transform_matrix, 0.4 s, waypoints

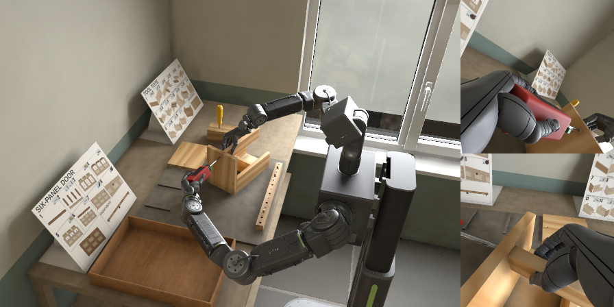R 540 -268 998, 3 51 -86, 94 -30 -15, 12, tips 4 26 104, 16 50 105, 2 52 105, -11 51 102, -25 50 92. L 601 -67 1009, -28 -96 -2, -96 28 2, 33, tips 22 -17 104, 16 -65 105, 2 -60 105, -11 -56 101, -23 -59 92. Base. Camera 100 1255 2134, 22 -78 -58, -96 -28 2
right matrix: 0.329 0.944 0.026 0.540 0.807 -0.296 0.511 -0.268 0.490 -0.147 -0.859 0.998; gripper: 0.012; thumb: 0.004 0.026 0.104; index: 0.016 0.050 0.105; middle: 0.002 0.052 0.105; ring: -0.011 0.051 0.102; little: -0.025 0.050 0.092
left matrix: 0.016 -0.959 -0.282 0.601 -0.023 0.282 -0.959 -0.067 1.000 0.021 -0.017 1.009; gripper: 0.033; thumb: 0.022 -0.017 0.104; index: 0.016 -0.065 0.105; middle: 0.002 -0.060 0.105; ring: -0.011 -0.056 0.101; little: -0.023 -0.059 0.092
base: 0.000 0.000 0.000

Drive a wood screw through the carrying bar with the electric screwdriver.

right matrix: 0.325 0.945 0.013 0.539 0.805 -0.284 0.521 -0.259 0.497 -0.159 -0.853 0.997; gripper: 0.001; thumb: 0.021 0.075 0.069; index: 0.017 0.025 0.092; middle: 0.004 0.037 0.098; ring: -0.010 0.044 0.099; little: -0.023 0.046 0.091
left matrix: -0.002 -0.954 -0.300 0.597 0.010 0.300 -0.954 -0.069 1.000 -0.005 0.008 1.012; gripper: 0.018; thumb: 0.021 -0.064 0.078; index: 0.017 -0.035 0.095; middle: 0.004 -0.043 0.099; ring: -0.010 -0.052 0.100
